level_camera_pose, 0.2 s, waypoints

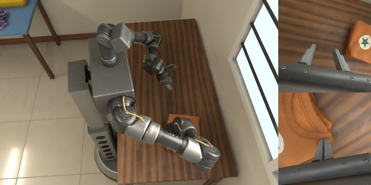R 135 1364 476, 0 100 0, -41 0 -91, 2. L 150 1240 832, 44 89 -8, -4 -7 -100, 50. Base. Camera 1427, -4 85 53, 100 4 0
R534841369500600500459500409002 L537810458544589492496493400050 B500500500

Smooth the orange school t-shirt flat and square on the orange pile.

R534840369500600500459500409004
